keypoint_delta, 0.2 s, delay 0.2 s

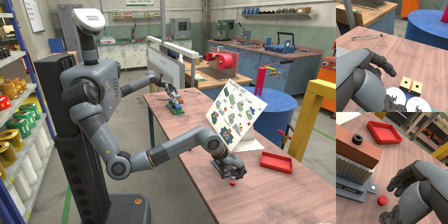R 244 610 621, -1 100 0, 100 1 5, 41, tips 16 18 124, 26 75 125, 6 75 124, -13 40 67. L 23 549 1421, 49 78 -39, -53 -9 -84, 36, tips 17 -10 123, 27 -82 125, 6 -44 75, -13 -40 66. Base. Camera 1485, -1 44 90, 100 3 0

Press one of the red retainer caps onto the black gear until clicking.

R516528501505500501496500501t500500500i500500500m500500500r500500500 L500500500502500504498500496t500500500i501499500m500500500r500500500 B500500500
